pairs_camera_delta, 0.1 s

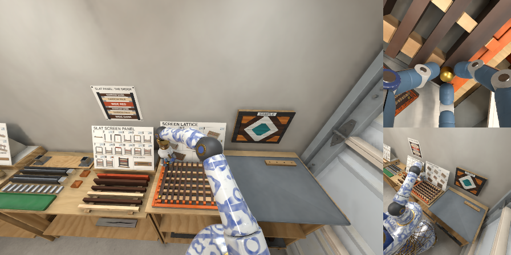R -159 231 843, 0 80 60, -100 6 -7, 21, tips 0 -18 146, 16 9 146, -16 9 146. Base. Camera 747, 0 -80 -60

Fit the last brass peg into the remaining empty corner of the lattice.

position x=+0 y=-1 z=-1 grip=+2 thumb thumb_x=+0 thumb_y=-1 thumb_z=+0 index index_x=+1 index_y=+1 index_z=+1 middle middle_x=-1 middle_y=+1 middle_z=+0 | base forward=+0 left=+0 turn_left=+0.0
